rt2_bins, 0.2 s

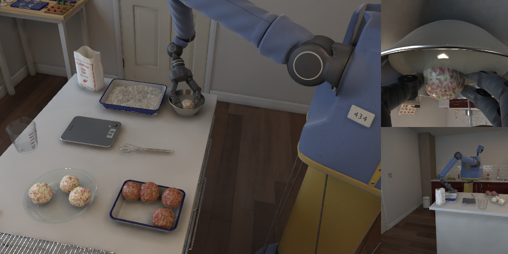R -65 -764 953, 43 60 -67, -82 57 -1, 52, tips 0 -38 177, 15 37 178, -15 36 178. Base. Camera 1088 -61 1890, -67 -40 -62, -55 83 6

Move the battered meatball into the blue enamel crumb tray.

0 127 127 144 109 140 128 192 128 128 128 128 128 128 128 128 128 128 128 128
